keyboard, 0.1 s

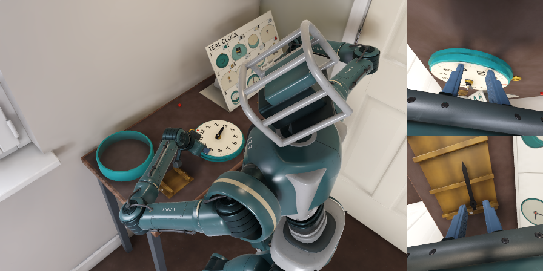R 369 1035 1279, 0 100 -1, -68 1 73, 29. L -16 1056 913, 43 78 45, -73 1 69, 40. Base. Camera 1093, -1 74 68, 100 1 0

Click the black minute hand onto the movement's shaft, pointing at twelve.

R> w1
